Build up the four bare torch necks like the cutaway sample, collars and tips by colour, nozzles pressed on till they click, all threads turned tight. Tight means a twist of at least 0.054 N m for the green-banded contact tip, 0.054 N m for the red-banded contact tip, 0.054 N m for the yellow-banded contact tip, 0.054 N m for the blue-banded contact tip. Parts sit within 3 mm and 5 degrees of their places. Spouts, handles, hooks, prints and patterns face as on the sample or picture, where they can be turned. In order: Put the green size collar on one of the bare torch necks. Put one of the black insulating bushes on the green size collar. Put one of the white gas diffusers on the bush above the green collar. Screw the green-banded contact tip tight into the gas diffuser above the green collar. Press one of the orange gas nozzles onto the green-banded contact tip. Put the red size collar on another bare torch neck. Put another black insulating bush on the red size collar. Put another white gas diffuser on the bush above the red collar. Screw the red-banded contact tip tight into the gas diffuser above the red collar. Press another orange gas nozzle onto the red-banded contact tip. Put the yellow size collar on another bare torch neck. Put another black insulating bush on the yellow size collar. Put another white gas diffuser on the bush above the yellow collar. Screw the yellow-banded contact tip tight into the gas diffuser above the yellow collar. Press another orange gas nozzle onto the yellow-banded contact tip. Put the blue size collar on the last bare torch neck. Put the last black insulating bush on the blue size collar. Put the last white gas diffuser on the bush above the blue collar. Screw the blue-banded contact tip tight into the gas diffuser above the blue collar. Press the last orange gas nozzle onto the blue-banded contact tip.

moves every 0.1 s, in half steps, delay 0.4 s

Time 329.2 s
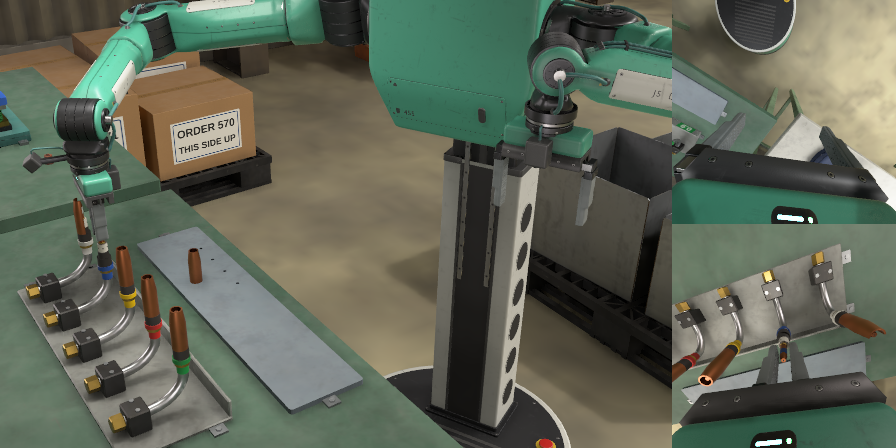C528 R391687579500600500447500585016e403621671 L568646519500600501585500447110e660608512

R502498502500396500500
R502498502500394500500
R500498502500394500500e499494494
R500498502500394500500
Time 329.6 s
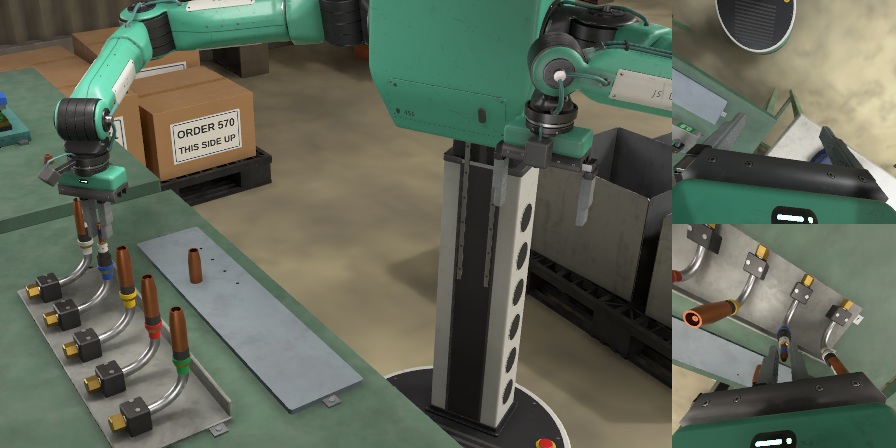C528 R391687579499600500402499522016e403620671 L568646519500600501585500447110e660608512

R502498500498394500500
R502500502500394500500
R500498502500394500500
R502498502500394500500
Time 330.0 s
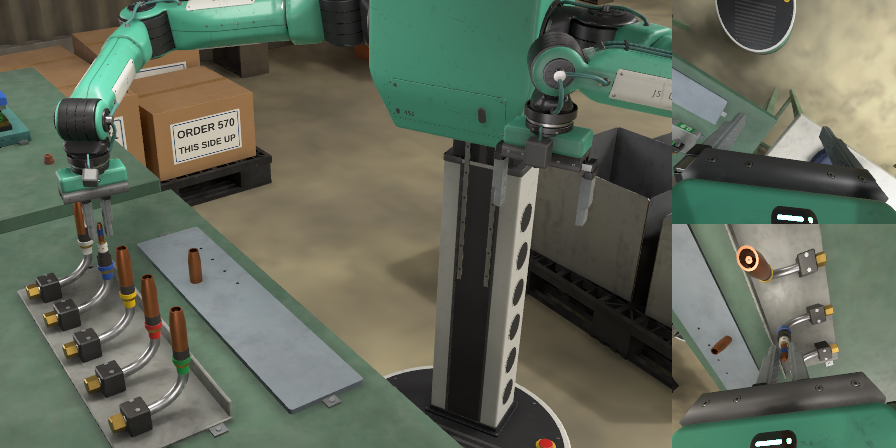C528 R391687579499600500415499447016e403620671 L568646519500600501585500447110e660608512

R502498502500394500500e499494494
R502498502500394500500
R502496502500396500500
R502498502500394502500
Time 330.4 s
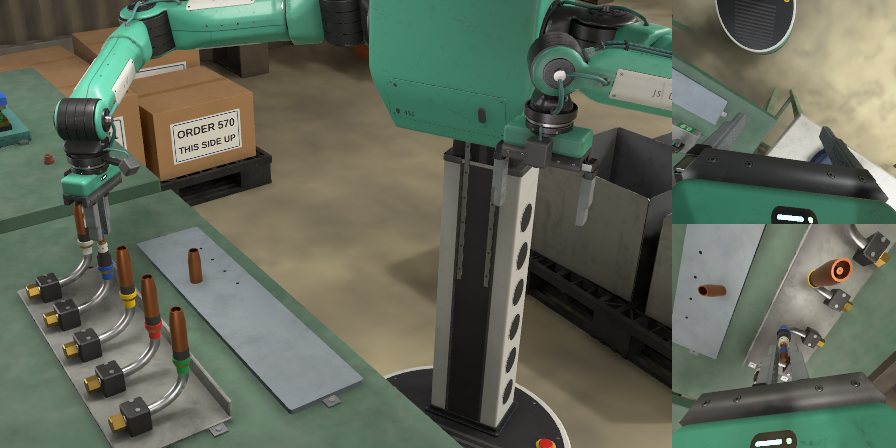C528 R391687579500600499478499402016e403619671 L568646519500600501585500447110e660608512

R500498500500396502500
R500498500500412500500
R502498502500432500500
R502498502500462500500
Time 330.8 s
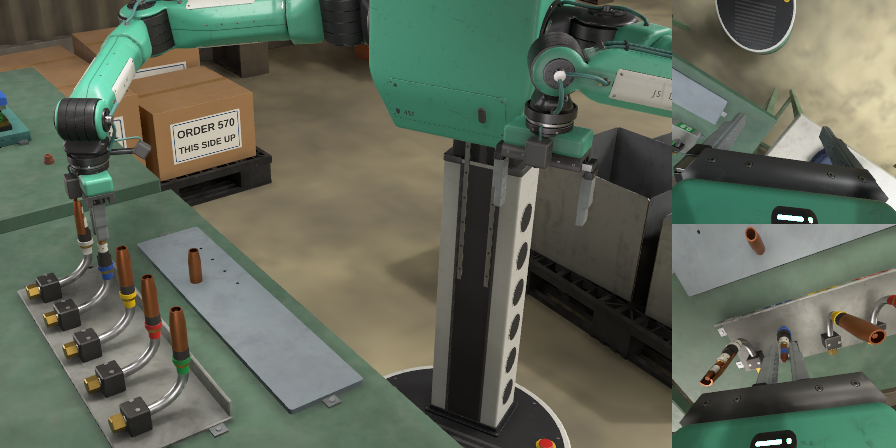C528 R391687579500600500554500416016e403619671 L568646519500600501585500447110e660608512

hold
R502498502500498500500
hold
hold
